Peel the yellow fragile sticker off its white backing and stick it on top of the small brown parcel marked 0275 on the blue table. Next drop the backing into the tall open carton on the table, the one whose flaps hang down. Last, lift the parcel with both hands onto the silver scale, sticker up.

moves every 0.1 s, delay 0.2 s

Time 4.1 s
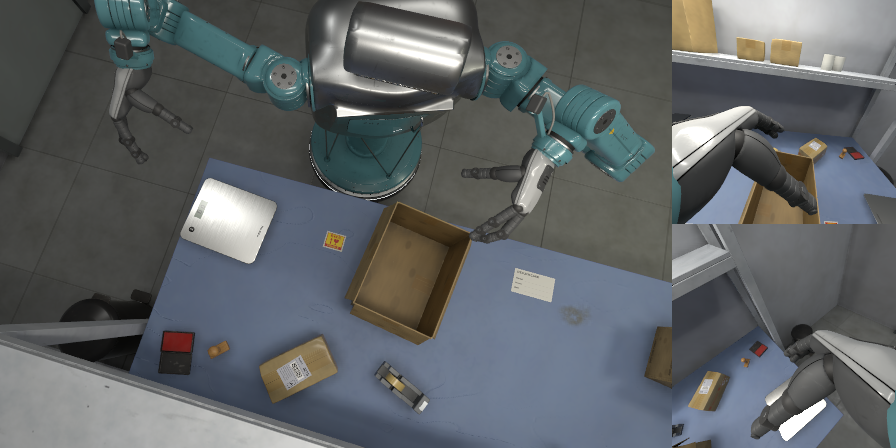C578 R419669324550563441413539469096t515488623i521606624m504606625e405686405 L560670294424565493495506600096t515512623i521394624m504394625e646694327

hold
R500497501 L500497501
R500490503e499491502 L500489502e496493500
R500481503499500500500e497482503 L500479503499500500500e494486502
R499474503e496475503 L500473503e493480504
R500473501e496473501 L500474501e493479504
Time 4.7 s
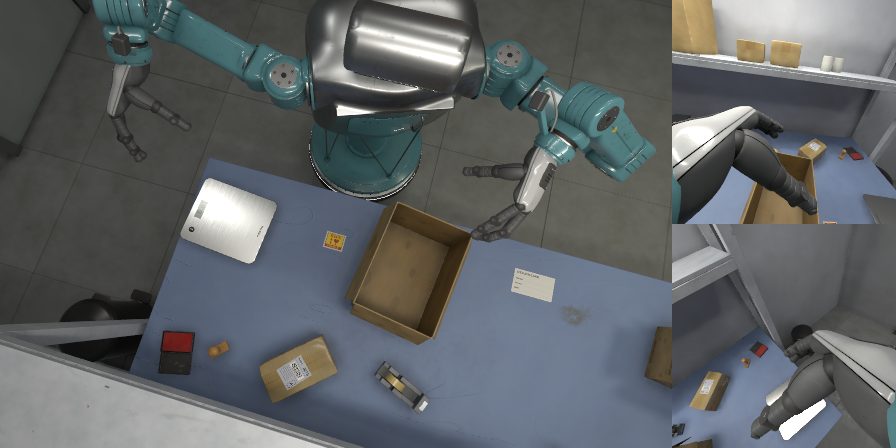C578 R419666325550563441413539469096t515488623i521606624m504606625e405684405 L560667295424565493495506600096t515512623i521394624m504394625e645693327

R500478498e497475501 L500478499e494482504
R500481498e497478502 L500481499e495484505
R500483498e497478502 L500484499e496486505
R500488497e497481504 L500489497501500500500e497490506
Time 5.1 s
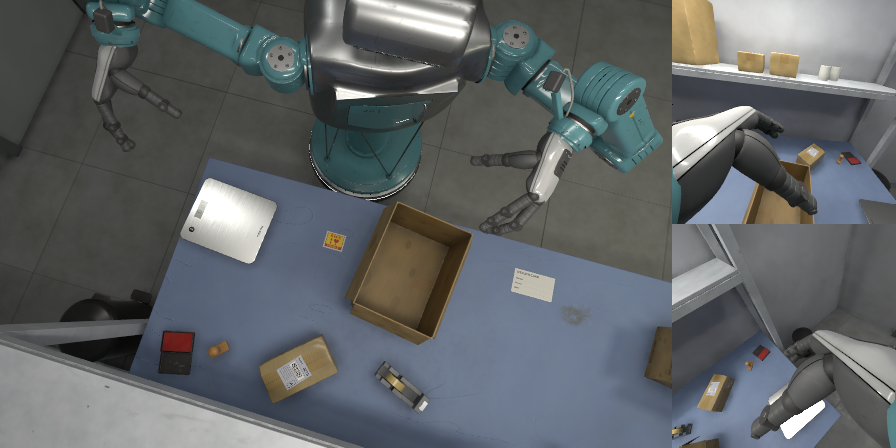C578 R419656325550563441413539469096t515488623i521606624m504606625e403673406 L560656295424565492495507600096t515512623i521394624m504394625e642684329

R501496497501500500500 L500497496e497497503
hold
hold
hold
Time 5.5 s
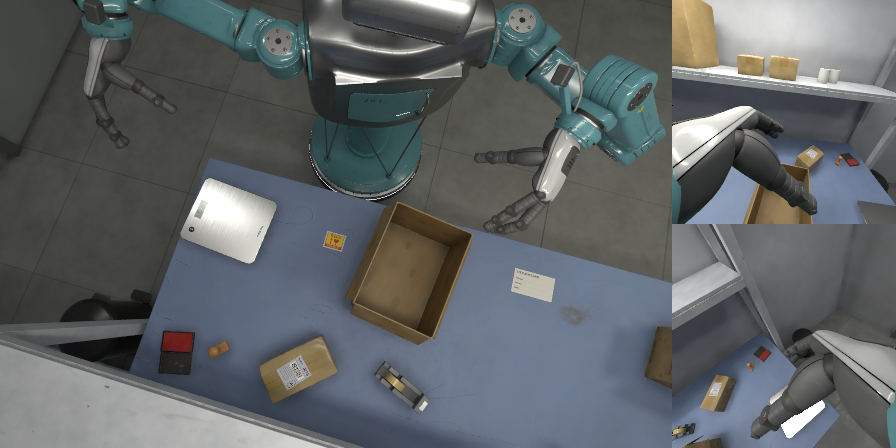C578 R419652325550564441413540469096t515488623i521606624m504606625e402666408 L559653295424565493496506600096t515512623i521394624m504394625e641680331

hold
hold
Rm500497500
Ri498500500m500480498
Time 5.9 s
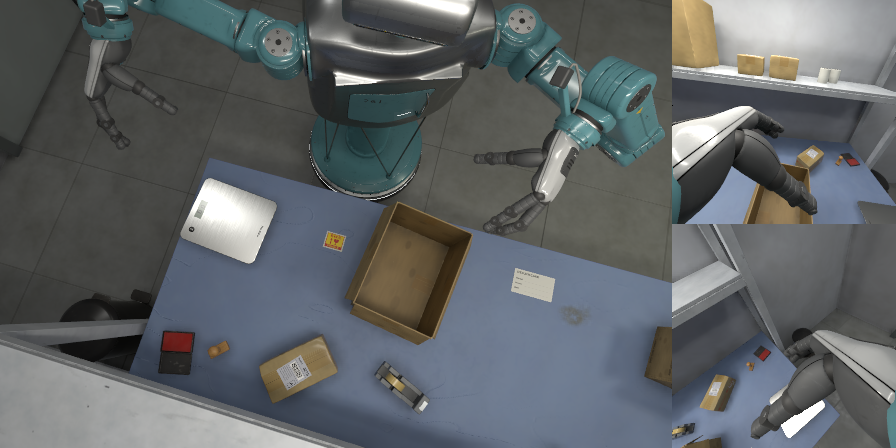C578 R419652324550564441413540469096t515488623i521606624m504606625e402666407 L559653294424565493495506600096t515512623i521394624m504394625e640681331

Ri496500500m500453483
Ri495500500m502445459
Rm502462454
Ri498500500m502485468
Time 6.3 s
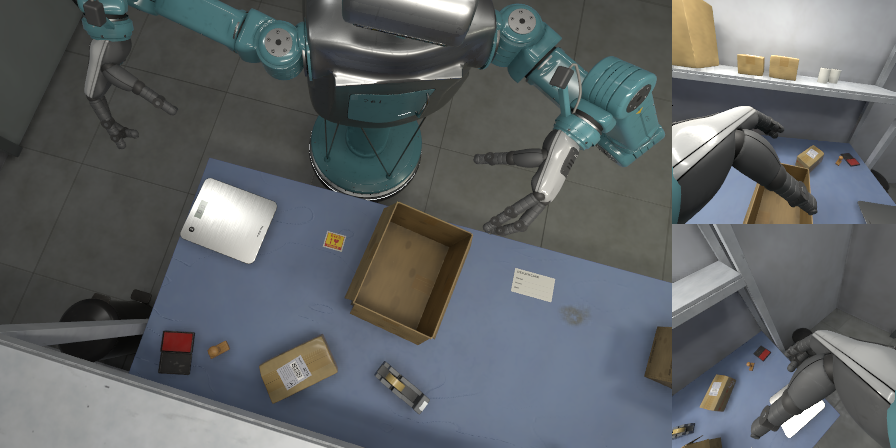C578 R419652324550564441413540469084t515488623i518605624m504570616e402666407 L559653294424565493495506600096t515512623i521394624m504394625e640681331

hold
Rm500499496
hold
Lm500503500
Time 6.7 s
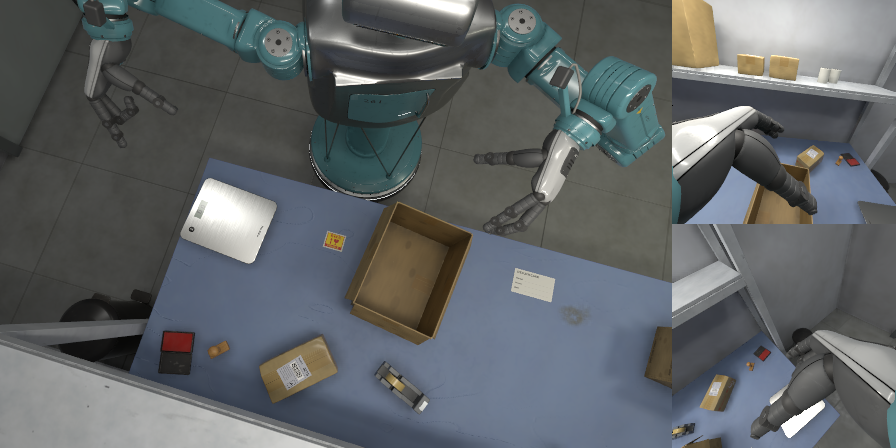C578 R419652324550564441413540469071t515488623i516605624m506544575e402666407 L559653294424565493495506600096t515512623i521394624m504394625e640681331

Li498500500m500520498
Li496500500m500547483
Li495500500m502555459
Lm502538454
Li498500500m502515468
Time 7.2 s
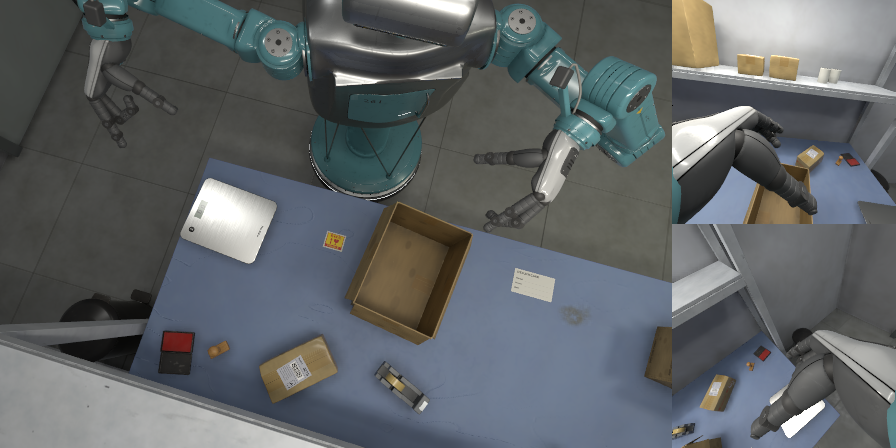C578 R419652324550564441413540469071t515488623i516605624m506543574e402666407 L559653294424565493495506600085t515512623i518395624m504431616e640681331

hold
Lm500501496
hold
R501500499
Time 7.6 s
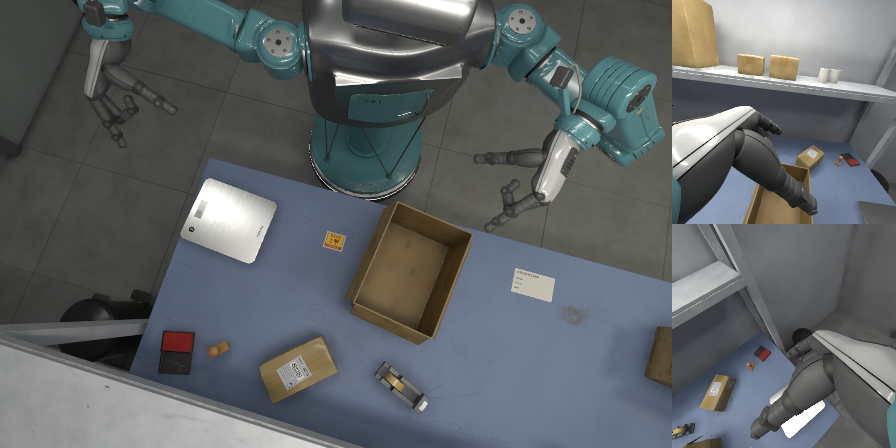C578 R419652324550564441413540469071t515488623i516605624m506543574e402666407 L559653294424565493495506600072t515512623i516395624m506457575e640681331

R505502495500498498500
R512504489501496495500
R521508484502494491500e497497488
R529511479504493487500e496496484
R537514476506491482500e495496478
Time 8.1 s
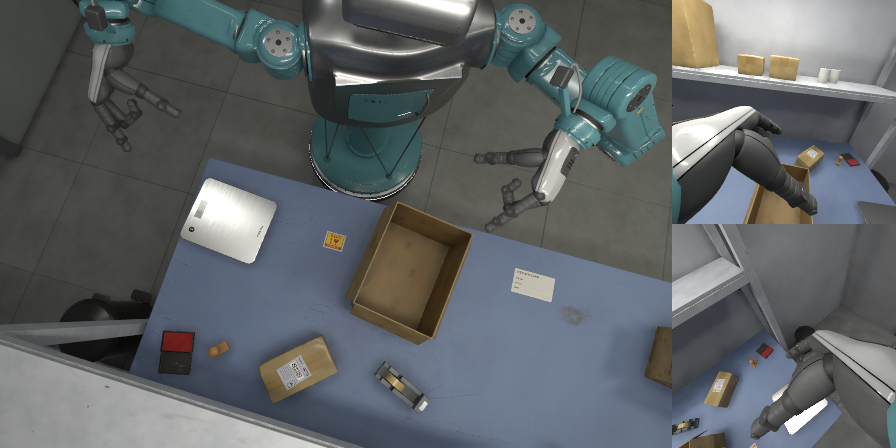C578 R422653322554562443416543467071t515488623i516605624m506543574e401666405 L559653294424565493495506600072t515512623i516395624m506457574e640681331

R545518474508490478500e493500472
R552520474511490473500e493503468
R557521477515491469500e493507464
R560522480519492464500e494512462
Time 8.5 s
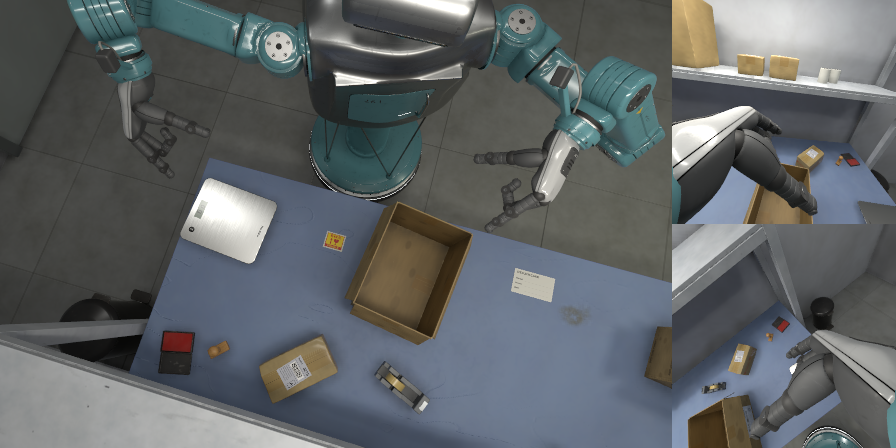C578 R437658313574551456433564462071t515488623i516606624m506543574e399665396 L559653294424565493495506600072t515512623i516395624m506457574e640681330

R561521484525494460500e495517461
R560519487531497457500e497523461
R556516489538499455500e499530463
R550514489544501454500e501535466
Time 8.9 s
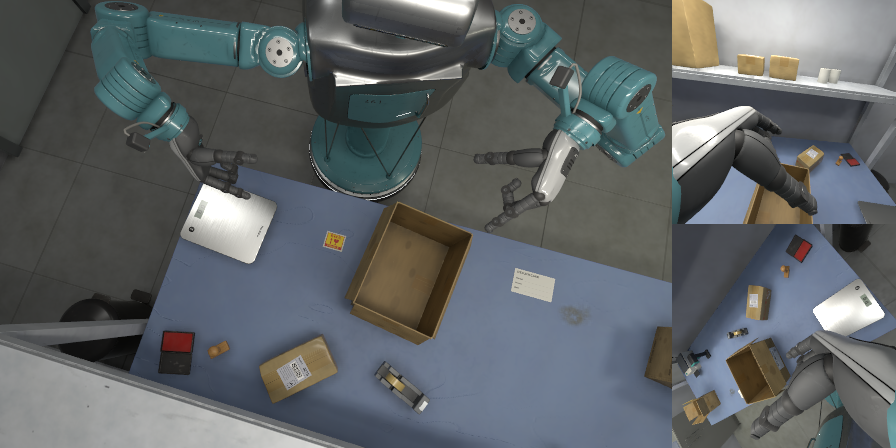C578 R463666305595516475479596480071t515488623i516606624m506543574e396669380 L559653294424565493495506600072t515512623i516395624m506457574e640681330

R541513486551503455500e504541471
R532515483557505455500e506548479
R522520478563506456500e509552487
R510523469566510461500e508543496
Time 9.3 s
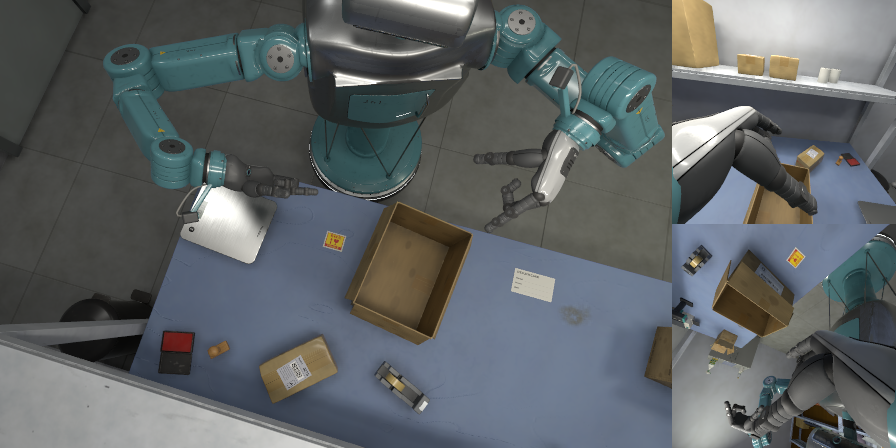C578 R484670299589469467542582538071t515488623i516606624m506543574e397684366 L559653294424565493495506600072t515512623i516395624m506457574e640681330

R500525461568514468500e506529502
R493532461569515471500e504521506
R490542465570514470500e504519508
R490552472569513470500e504518509
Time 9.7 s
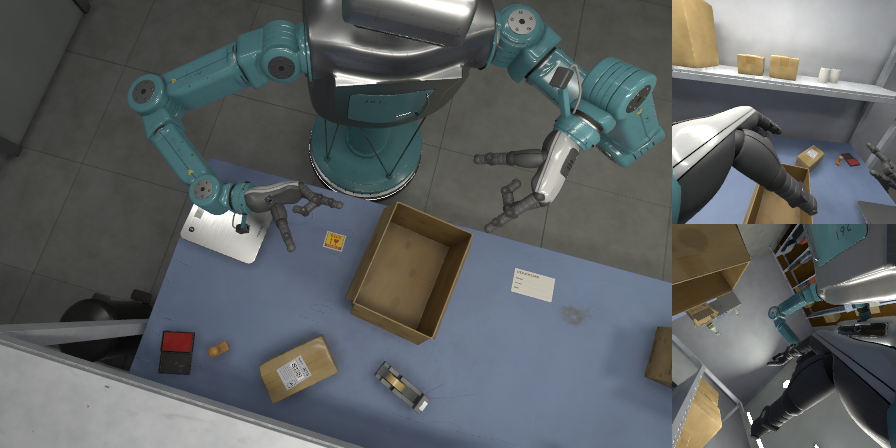C578 R488680285561476424576489565071t515488623i516606624m506543574e400702363 L559653294424565493495506600072t515512623i516395624m506457574e640681330

R491559481566513470500
R492562491563514470500
R493564500560514472500
R495562508556514474500e504513511
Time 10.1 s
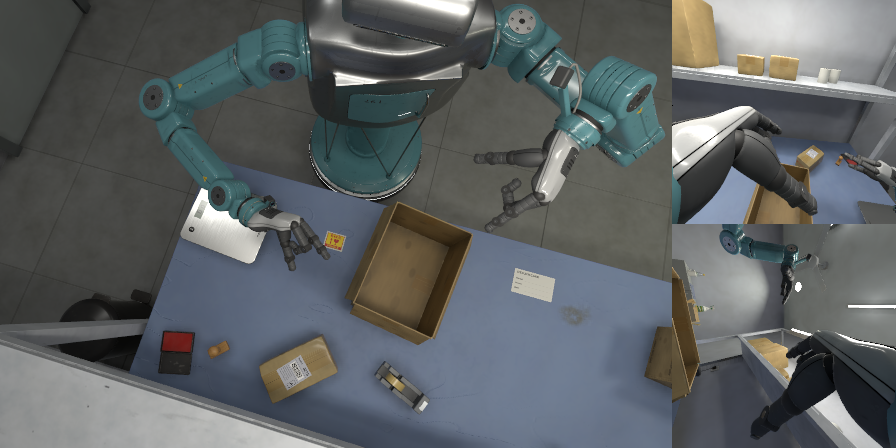C578 R484703273548536420559419499071t515488623i516606624m506543574e402709366 L559653294424565493495506600072t515512623i516395624m506457574e640681330

R497559513551514477500e503510511
R498553518546514480500e503509510
R500547522541513483500e503508510
R501540522535512486500
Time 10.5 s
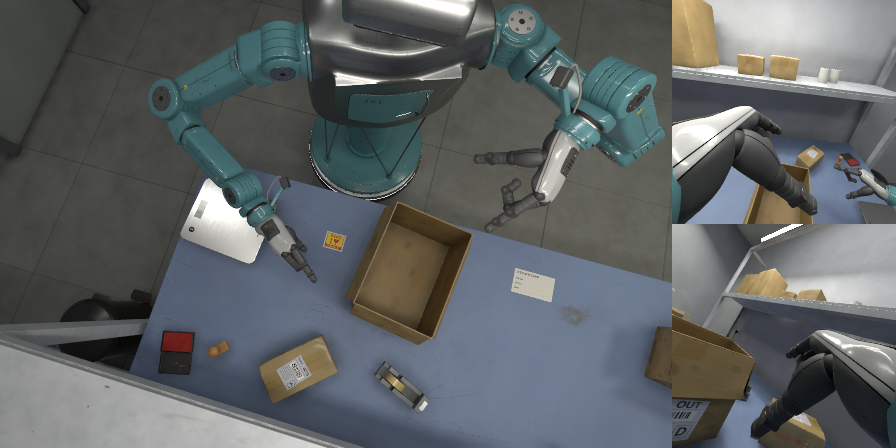C578 R482730276557569455519436426071t515488623i516606624m506543574e403715371 L559653294424565493495506600072t515512623i516395624m506457574e640681330

R500533520529510489500
R500526518524508492500
R501518515518506494500
R501511510511504497500
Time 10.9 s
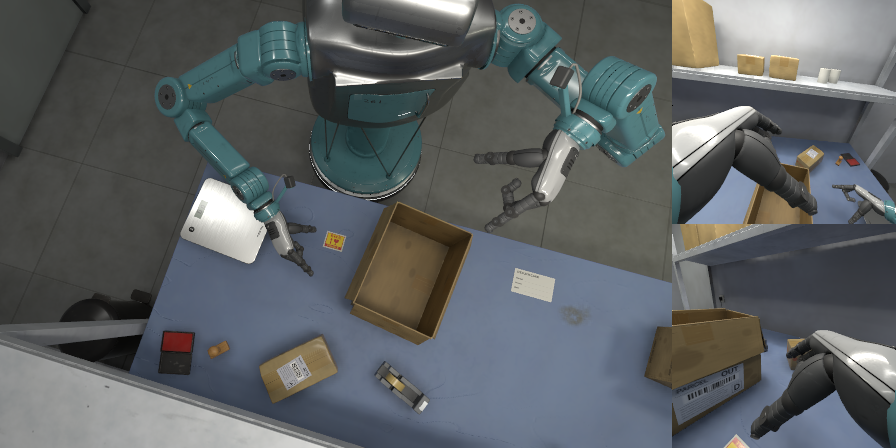C578 R482748286568571482494481402071t515488623i516606624m506543574e405719375 L559653294424565493495506600072t515512623i516395624m506457574e640681330

R500505505505502499500
hold
hold
hold
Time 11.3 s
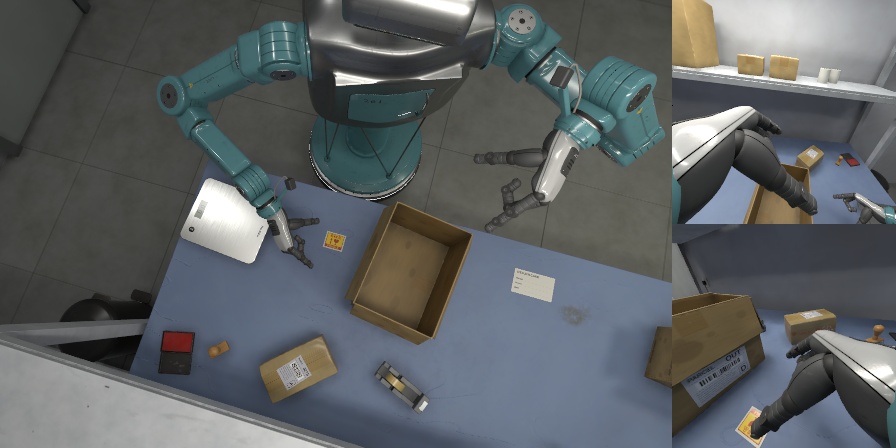C578 R483754291571569490487500401071t515488623i516606624m506543574e405720377 L559653294424565493495506600072t515512623i516395624m506457574e640681331

R501502500t500505501i500495501 L492510503t500495501i500505501
R502504501500501500500t500511501i500489501 L483522506500501499500t500489501i500511501
R504506502t500512501i500488501 L474533508501502499500t500488501i500512501
R505507503500502500500t500511499i499487495 L469538509501502499500t500489499i499513495
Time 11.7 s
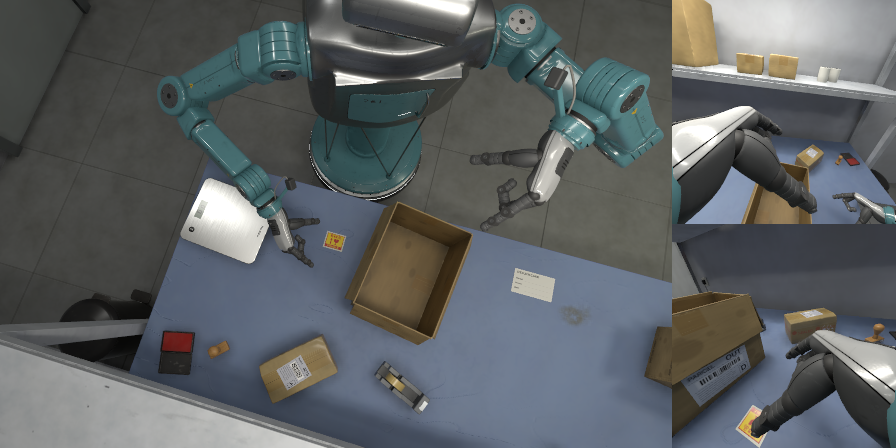C578 R483754292571570490487500401067t515491624i516602625m506543574e405720377 L557656295424565493495506600067t515509624i516398625m506457574e640681330

R505508503500502500500t500510494i500487487 L467542509t500490494i500513487
R504508503500502500500t500512486i500489485 L466542507501502499500t500488486i501513483
R504508503t500510485i500497492 L465542505501502499500t500489484i501510488
R505508503500501500500t500504494i500501500 L464542503501502499500t500491488i500503495
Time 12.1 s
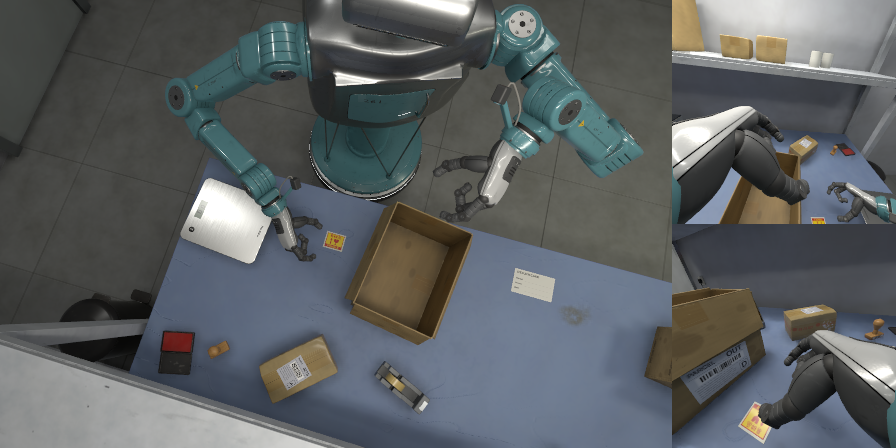C578 R485757293571569488484500401041t515507621i515582616m506543574e408724379 L544672299425566495498505600041t515493621i515418616m506457574e636689328

R505508503500502500500t500503499i501496497m500500498 L464541504501502499500t500495494i500503499
R505508504t500501499i500499499m501500500 L464541505501502499500t500497498i500503500
R505508504500501500500t500503497i500497499m500500499 L465541507501501499500i500501499
R505509503500502500500t500505497i500497500m500500497 L465541510501501499500t501496500i501503499m500500499
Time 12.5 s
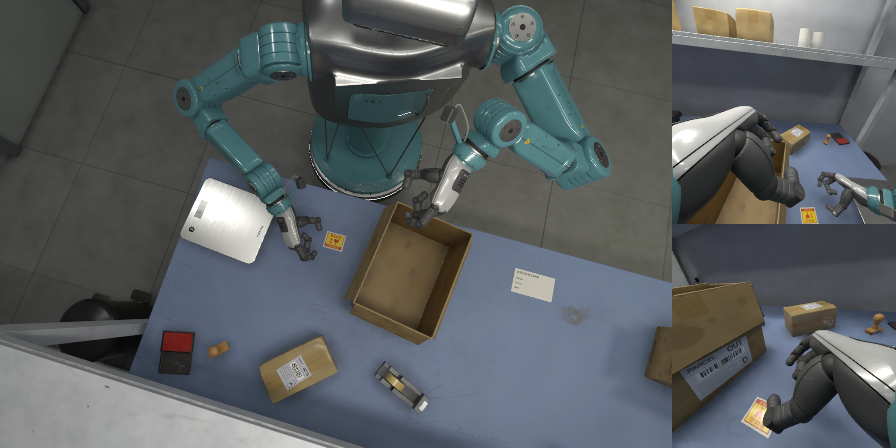C578 R487761294571570487482500402031t516514611i516578610m506543573e411729381 L529690301426567499501503600027t516482607i516425608m506457574e627698323

R505509503t500505499i501495500 L467541514500502499500t501498500i500501500m500499500e475522497
R505508503500502500500t500498499i500502498m500500502 L469541516500502499500i500502500e476522500
R504507503t500496500 L471543517501501498500t500498499i500503499m500500498e477525503
R505507503500501500500 L473545517t500499500i500499500m500501500e477528507
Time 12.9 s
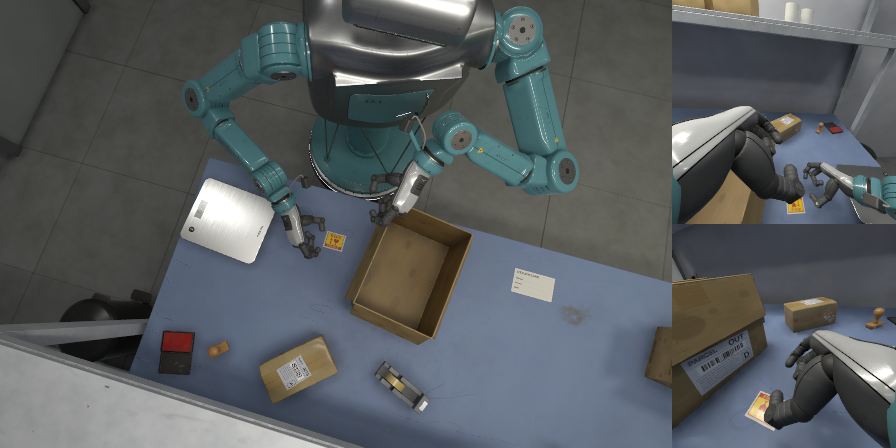C578 R489764295570570485480500402025t516519608i516575610m506543571e415733384 L515707306427569501504503600023t517480607i517427607m506456574e616709321

R505508503500502500500 L477547516501499499500e481529511
R505509503 L481548514501498499500i500498501m500500501e485530514
R505508504500502500500 L484550512500496500500t500501500e487529517
R505508503 L486552509500495500500e489529519
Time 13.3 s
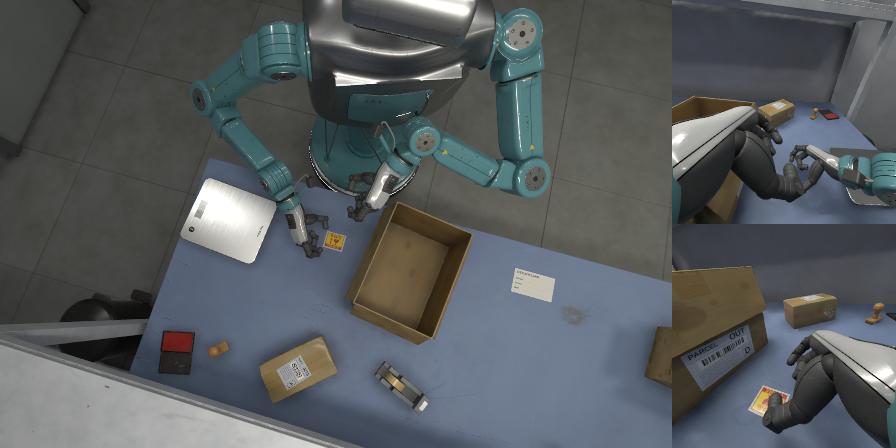C578 R491767296570570484477500403031t516515608i516579609m506543574e418736386 L504727313429570502503501600022t517478606i517427607m506457574e607720324

R505508503500501500500 L490553507501493499500e491528522
R504508503500501500500 L493553505501492499500e493527524
R504507503500502500500 L497551504500491500500e495524524
R504507503 L500547503500491500500e497521522
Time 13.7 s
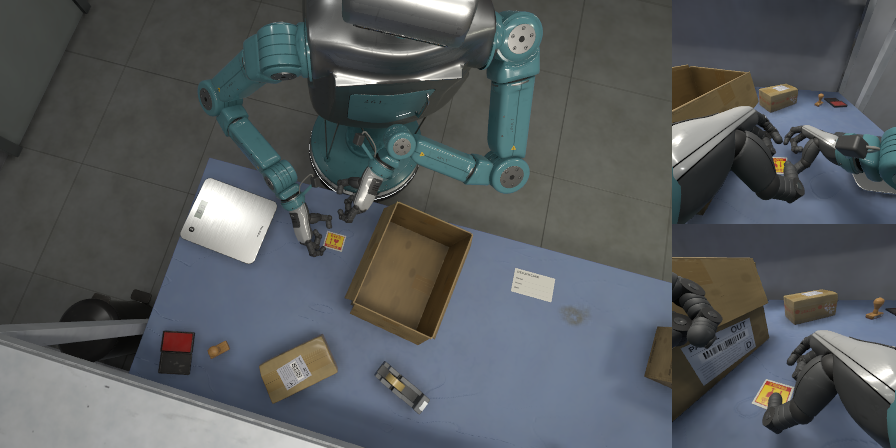C578 R493771298570570482475500403031t516515608i516579608m506543575e422739389 L499749317429571496495500600023t516479606i517427608m506457574e602732332

R503505502500501500500 L502538502500492500500e498516518
R503504502 L502527501500494500500e498511513
L502515500
hold
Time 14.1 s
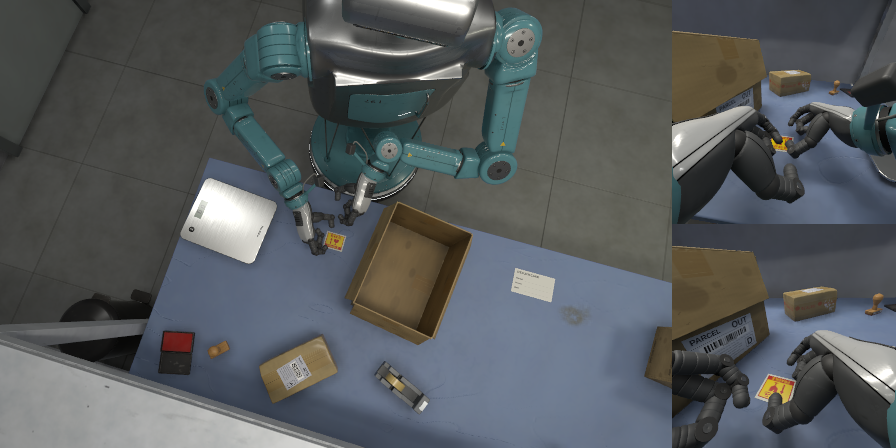C578 R495773299569570481473500404031t516515608i516579608m506543575e425741391 L499767318430571488483500599023t516479606i517427608m506457574e600741341

hold
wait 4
L500500499
hold
hold
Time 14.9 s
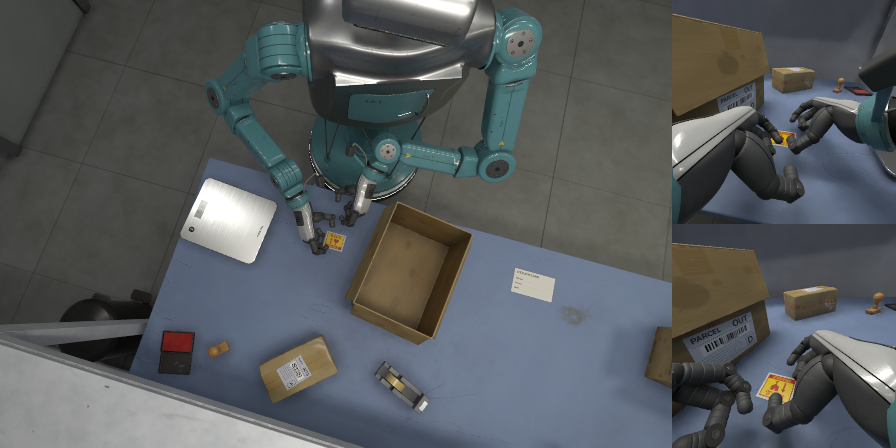C578 R495774299569570481473500404031t516515608i516579608m506543575e426742391 L499769317430571487482500598023t516479606i517427608m506457574e600743343

hold
R498504498500501500500
R496512496500502500500
R496518496500502500500
R497522498
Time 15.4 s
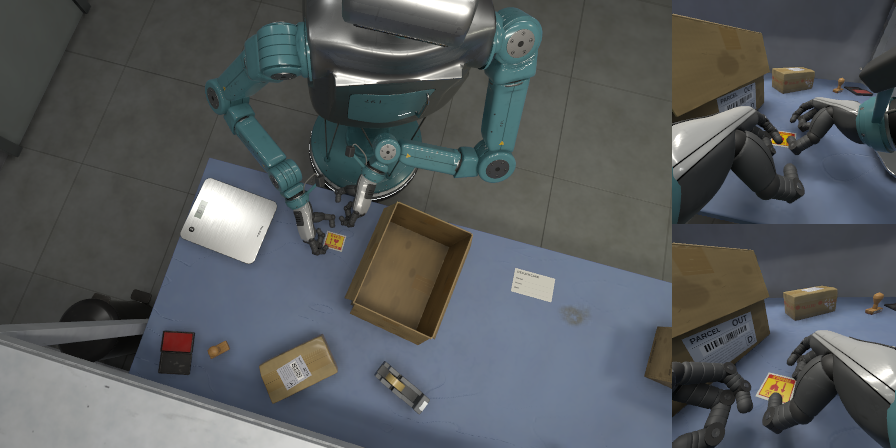C578 R495774299569570481473500404031t516515608i516579608m506543575e426742391 L499769317430571487482500598023t516479606i517427608m506457574e600743343

R499519500500501500500
R500513500
R500511501i499501501
R500509501t497499501i499501502
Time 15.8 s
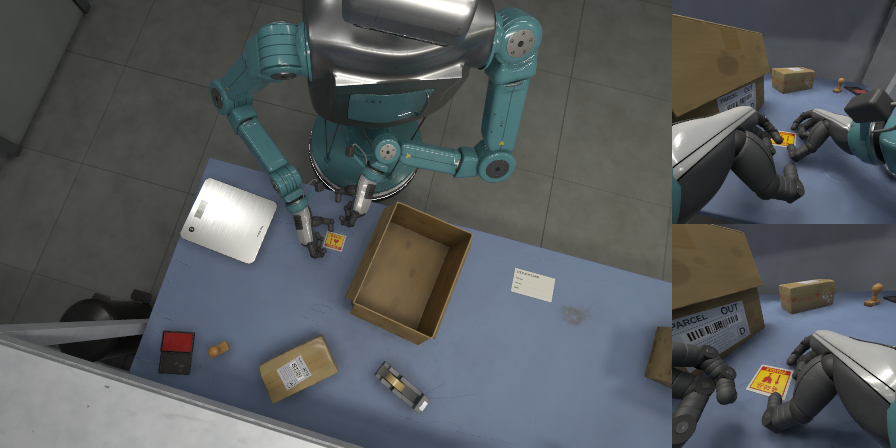C578 R494781297569569479471500404031t517515608i516579608m506543575e428743392 L499769317430571487482500598023t516479606i517427608m506457574e600743343

R500507501
R500506501t495499501i498501503
Ri498502503
R500507502501500500500
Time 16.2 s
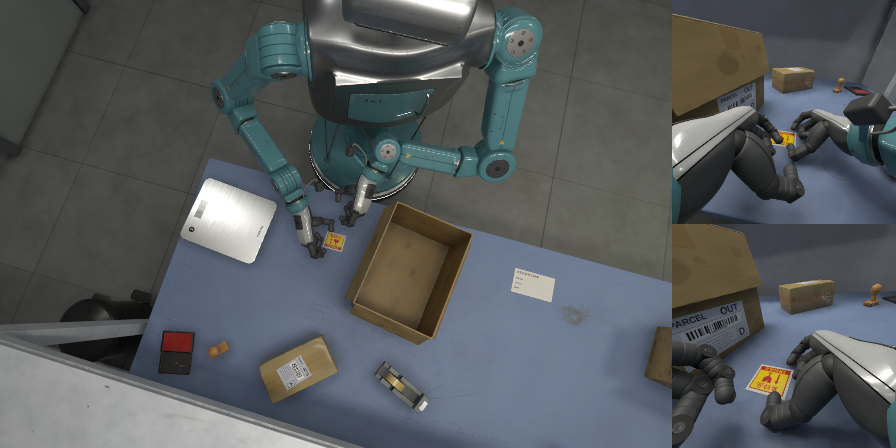C578 R493781297569569478471499404031t518515608i517578607m506543575e429744392 L499769317430571487482500598023t516479606i517427608m506457574e600743343

R500507502t495500500i498503502
Ri498503502
Rt494499500
Rt497502498i500499500
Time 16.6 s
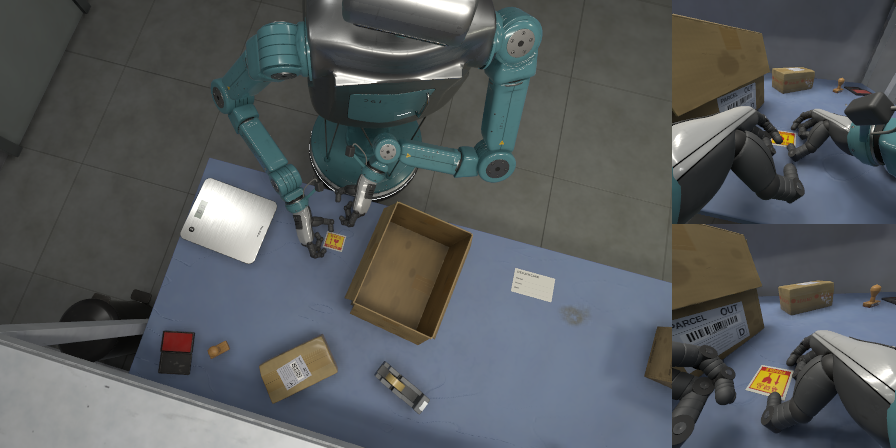C578 R494781297569569478471498404031t517515608i516578608m506543575e429744393 L499769317430571487482500598023t516479606i517427608m506457574e600743343

R500506501t499505498i501496499
R500505501
Rt500505500i500495500
R500503501t499501500i499499500m500500499
Rm500500498
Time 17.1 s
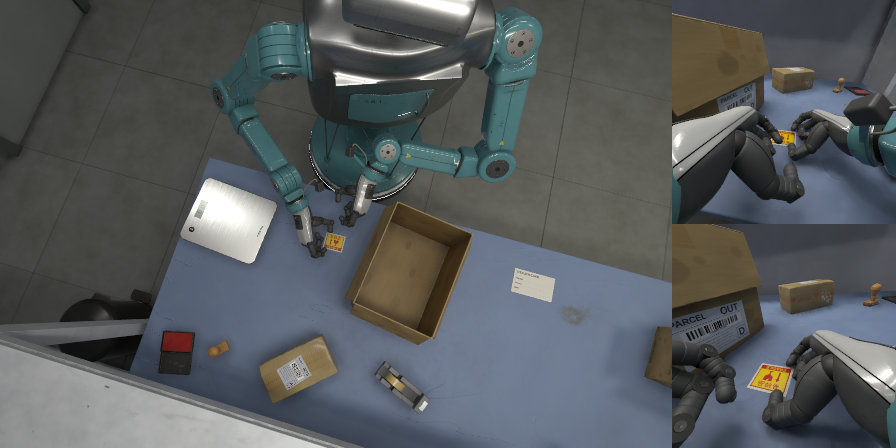C578 R494781297569569478471499404026t517518607i517576607m506543575e429744393 L499769317430571487482500598023t516479606i517427608m506457574e600743343

Rm500500497
Rt499501500i500498500
Rm500500498
hold
R500504501
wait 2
R499504504501497501500 L499502499
R497504507501493501500 L497504498
R495504510501490500500 L496505496
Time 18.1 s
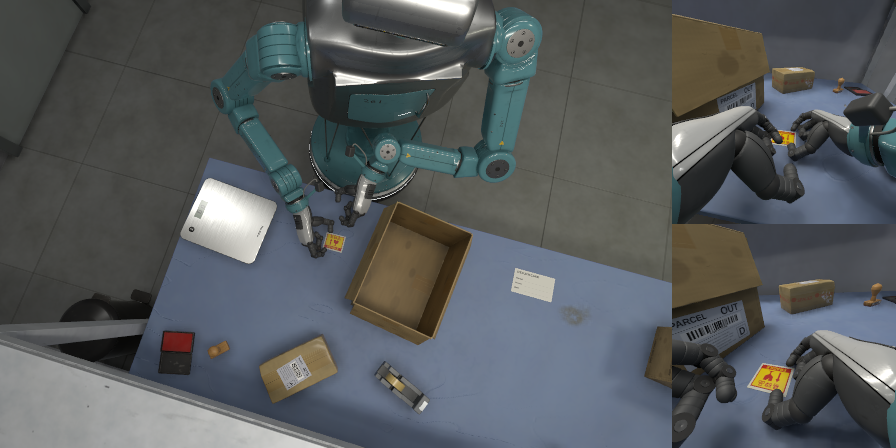C578 R494781297569569478471499404026t517518607i517576607m506543571e429744393 L499769317430571487482500598023t516479606i517427608m506457574e600743343

R495504513501488500500 L496506496
R495503514501486501500 L496507496
R495503514501486501500 L496507496
R494503514502486500500 L496507495
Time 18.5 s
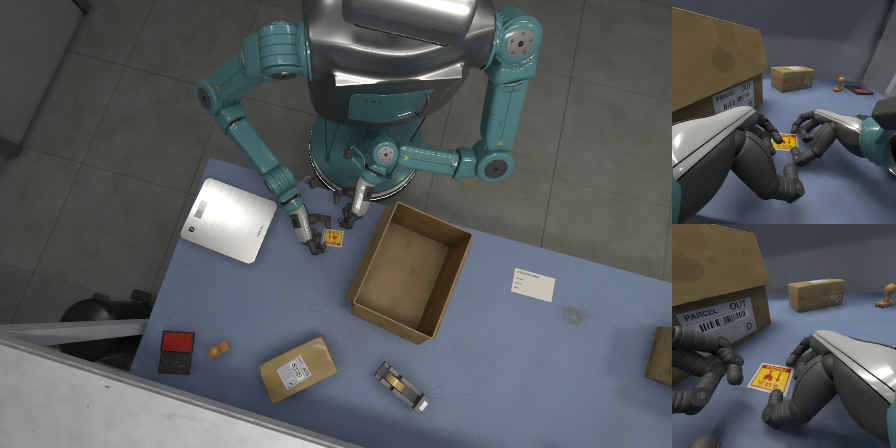C578 R492781301571569487483499401026t517518607i517576607m506543571e419737389 L498771316431571487482500598023t516479606i517427608m506457574e599743343

R494503514502486500500 L496507495
R494503513501487501500 L496507496
R495503513501488501500 L496506496
R496503511501490500500 L497505497
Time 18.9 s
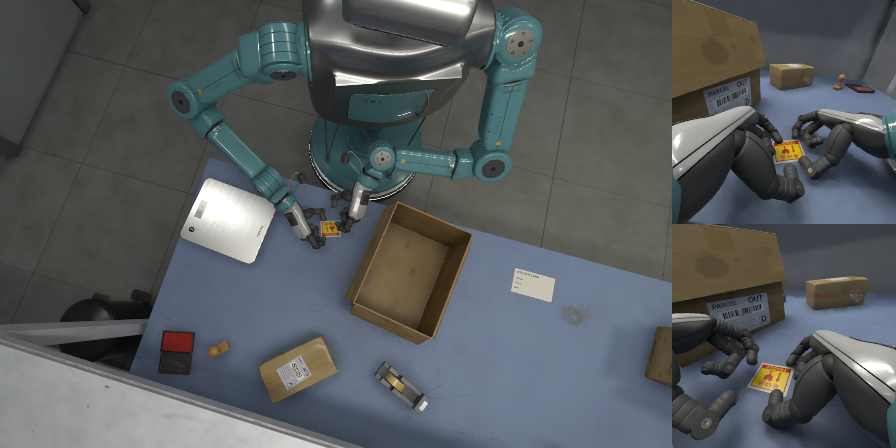C578 R491781307572570502504500400026t517518607i517576607m506543571e408724379 L496774314431571487482500598023t516479606i517427608m506457574e598743344

R496503508501493500500 L498504498
L499502499
hold
R499503503
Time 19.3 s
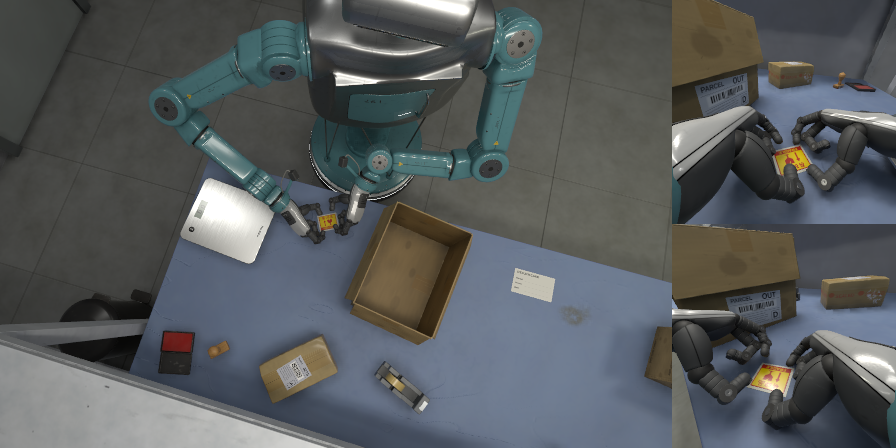C578 R489781311571570512517500402026t517518607i517576607m506543571e403714370 L495777313430571487482500598023t516479606i517427608m506457574e596744344

hold
hold
hold
L498503499500499500500
L496509499499498500500
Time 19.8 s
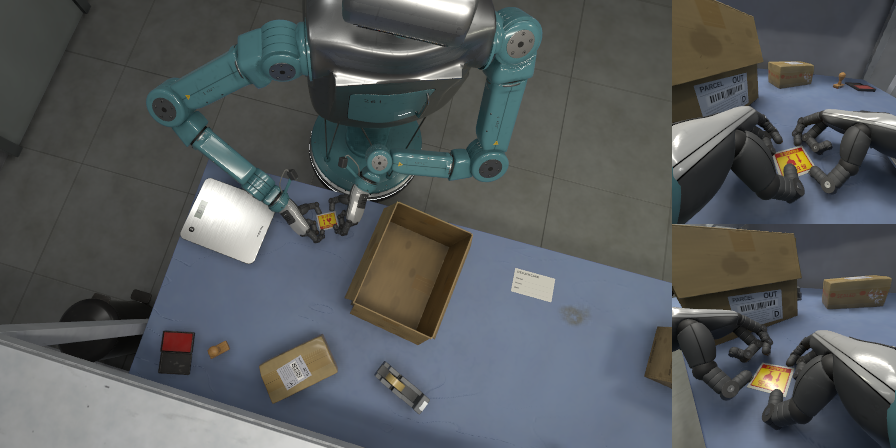C578 R489781311570570513518500402026t517518607i517576607m506543571e403713369 L495777313430571487482500598023t516479606i517427608m506457574e596744344

L495511499499498500500
L498511499
L499509500
L500505500
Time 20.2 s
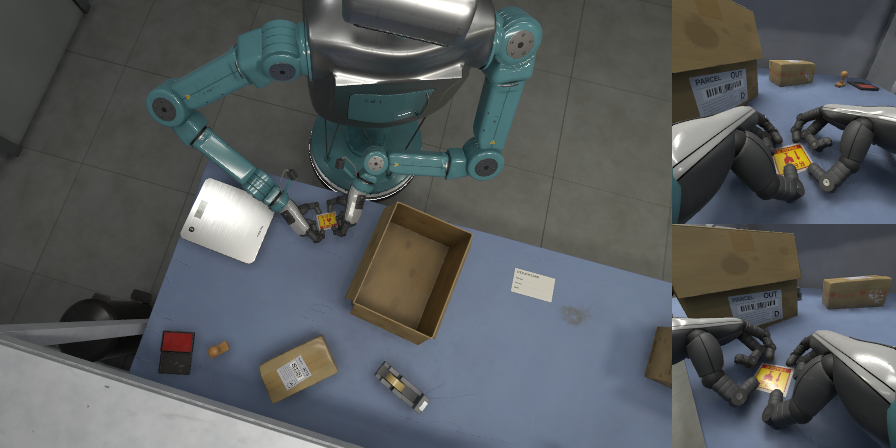C578 R489781311570570513518500402026t517518607i517576607m506543571e403713369 L493780312431571485479501598023t516479606i517427608m506457574e594745345

L500504500
hold
Li499500500
hold
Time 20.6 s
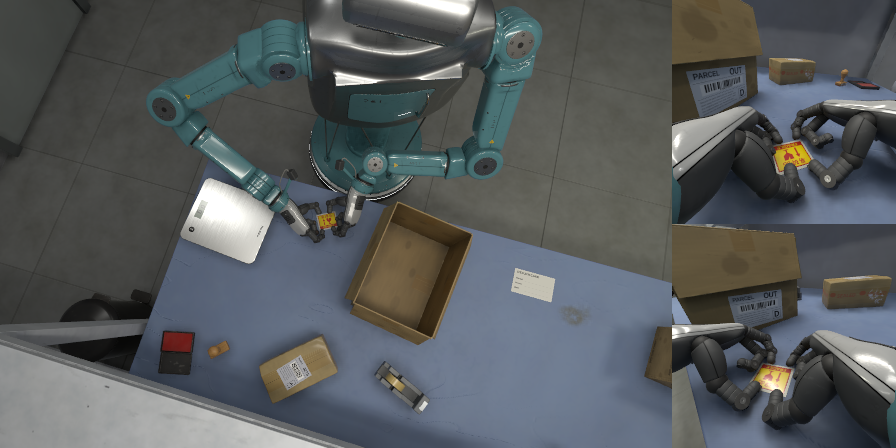C578 R489781311570570513518500402026t517518607i517576607m506543571e403713369 L493781312431570485479501598022t517479606i517427607m506457574e594745346

hold
R500502501i500499500 Lt498500501
R500501501t501500500i500499500
R500498501t500499500i500501500 L501503500t498501501
R500496501t499498500i500502500
R500495501501500500500t500498500
Rt500499500m500500502 Li499499501
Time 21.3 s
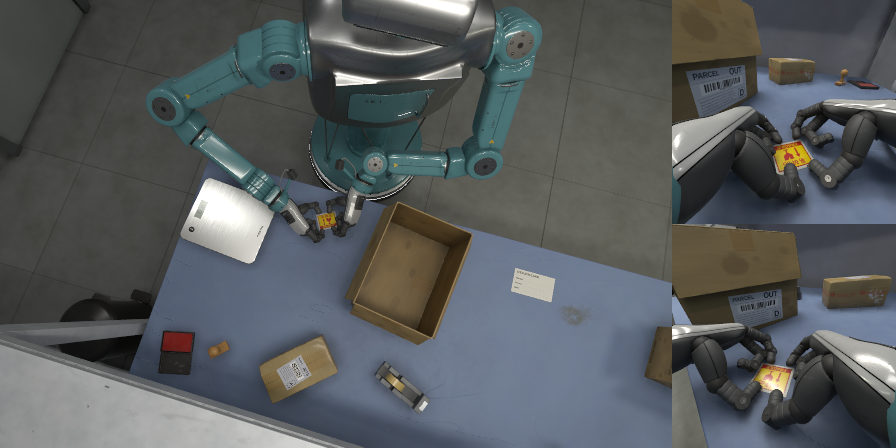C578 R489781312570570513518500402027t517518607i517576607m506543571e402713369 L493781312430570485480501598022t517479606i517427607m506457574e594746346

Rt499500500i499500500 Lt497501501
Rt499500500m500500503
hold
hold
Rt500503500i500499501 L501503500
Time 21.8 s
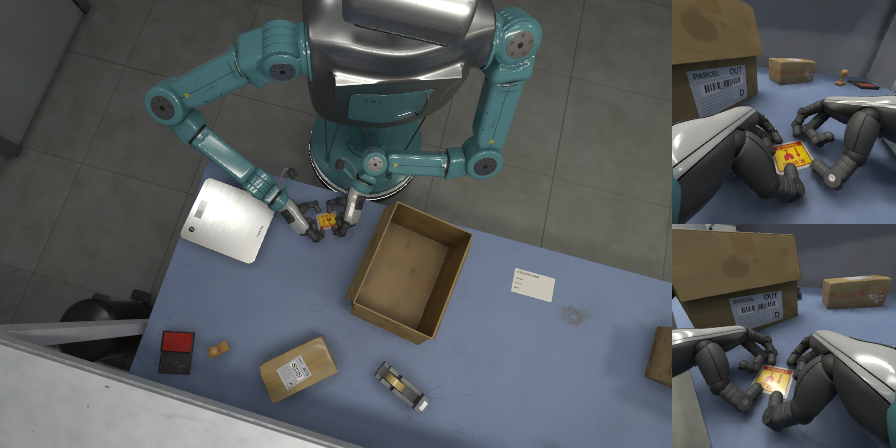C578 R489780312570570514518501402029t516516607i516578607m506543573e402712370 L493781312430570485480501598022t517479606i517427608m506457574e594746346

Ri500498500
Rt500502500
hold
Rt500503499i500497499m500500499
Rt500500499i500499500m500500501
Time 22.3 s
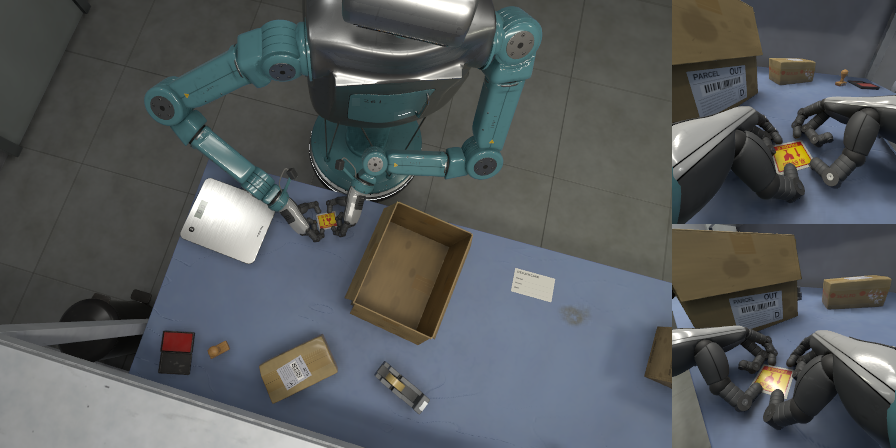C578 R489780312570570514518501402025t516519607i516575607m506543574e402712370 L493781312430570485479501598022t517479607i516427608m506457574e594746346

Rt500502500i500497500m500500499 Lt497502500
Rt500499500i500499500m500500501
Rt500501500i500498500m500500499
Rt501500500i500501500m500500501
hold
Rt500499500
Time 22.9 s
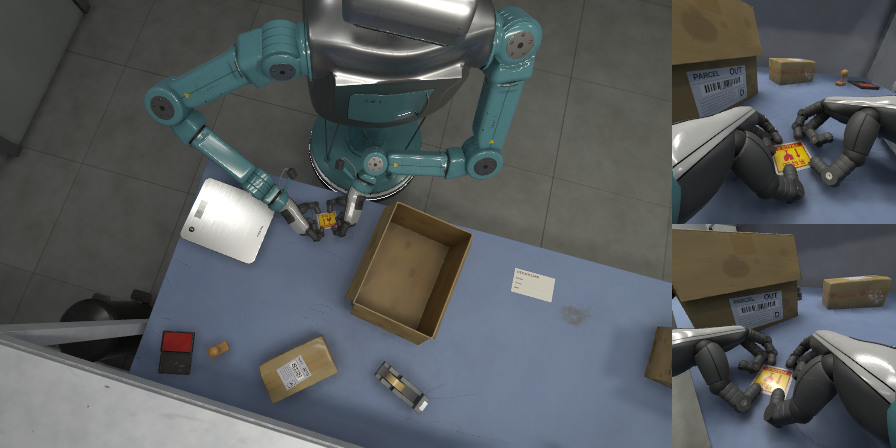C578 R489780312570570514518501402022t516521606i517573607m506543574e402712370 L493781312430570485479501598023t516480606i516427608m506457574e594746346

Lt498501501
hold
R500502500499500500500
R500503500
R499503500 Lt498501501i500499500
R499502499
R500502499
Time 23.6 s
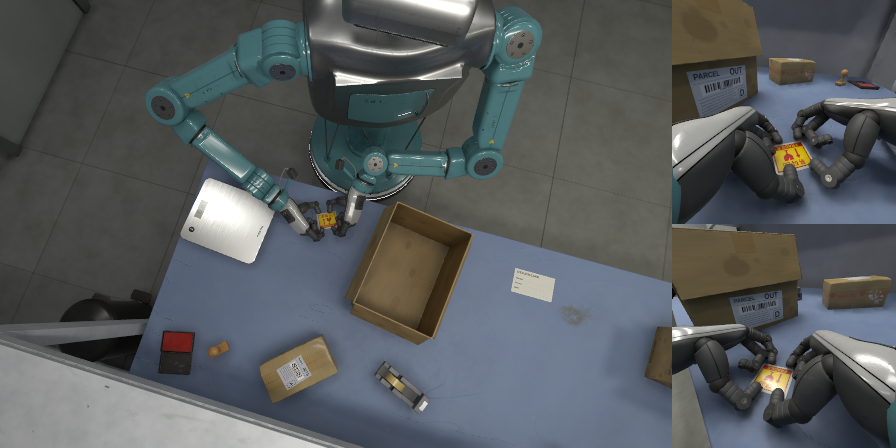C578 R489781312570570513518500402024t516520606i517574607m506543575e402712370 L493781313430570485480501598023t516480606i516427608m506457574e594745346

R500502500
Lt499502501i500500499
R500501500 L500503499t500499500i500503499m500500499
Ri500500501 Lt500496499i501505498m500500497
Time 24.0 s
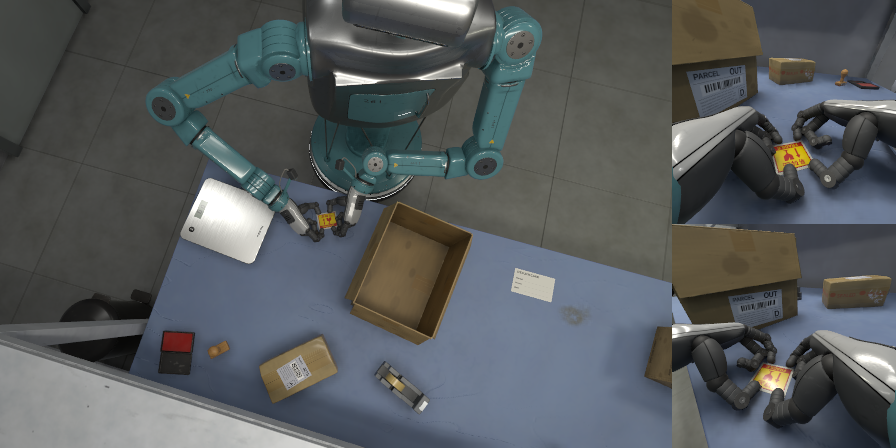C578 R488781312570570513518500402024t516520606i517574607m506543575e402713370 L493781313430570485480501598023t516479606i517426608m506457574e594745346

Li501505499
Lm500500497
Ri499500501 L501502500i500502500m500500497
Rt500502500i500497500 Lt499503501i500499501m500500497
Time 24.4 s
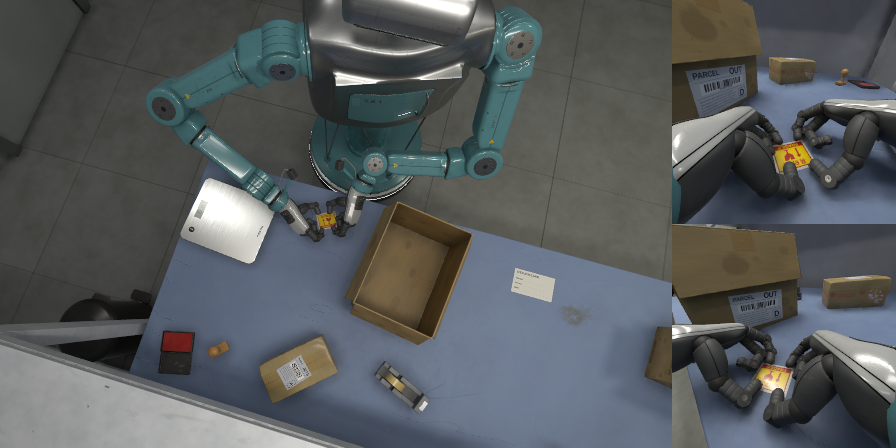C578 R488781312570570513518500402023t516520606i517574607m506543575e402713370 L493781312431570485479501598019t518477605i517430606m506456572e594746346

Rt500504500i500495500 L501503500m500500499
R500502500t500502500 Li499497501m500500502
Rt500501500i500499500m500500499 Lt498503501i499496501m500500506
Ri500499499m500500497 Li499496501
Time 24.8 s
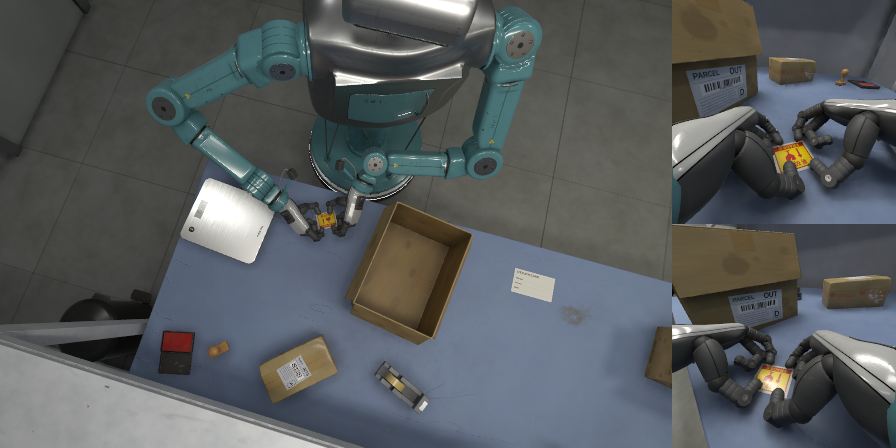C578 R488781312570570513518500402022t516520606i517572608m506543575e402713370 L493782312431570485479501598019t518477605i517430607m506456569e594746346

L500503500i499496501
Rm500500497 Lt497502501i499496501
Rm500500497 Lt497502501
hold
